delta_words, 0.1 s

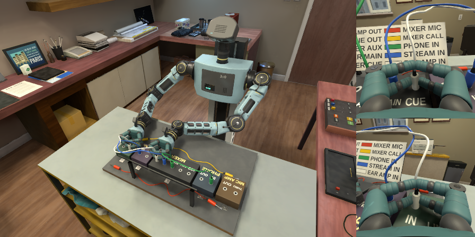R -273 680 676, -24 1 -97, -97 -6 23, 0, tips 19 -4 107, 19 5 107, -19 12 107, -19 -11 107. L -137 679 601, -48 2 -88, -87 6 48, 0, tips 19 4 107, 19 -6 107, -19 -12 108, -19 11 108. Base. Camera 777, -3 61 79, 100 4 0

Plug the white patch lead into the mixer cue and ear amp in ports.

R down 8 near 1 tipaway 0t500512489i500482482m500481483r500518484 L right 1 down 9 near 1 tipaway 0t500489490i500517483m500519483r500481482 B500500500
